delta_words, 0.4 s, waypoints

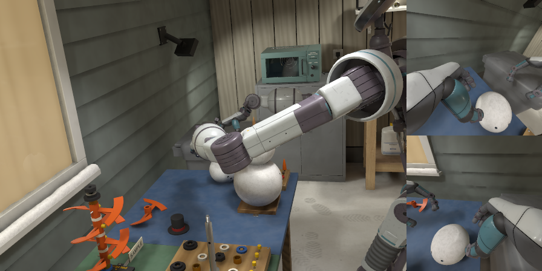R 53 757 2132, -19 86 -46, -90 4 44, 65, tips 21 15 153, 30 101 155, 6 100 154. L -51 751 1963, 40 78 48, 81 -5 -59, 65, tips 21 -15 153, 30 -101 154, 6 -101 154. Base. Camera 914, -3 32 95, 99 10 0

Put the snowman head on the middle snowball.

R right 1 down 54 near 1 cw 1 open 1t500500500i500501500m500501500 L down 56 away 9 tipaway 1 cw 2 open 1t500500500i500500501m500499500 B500500500
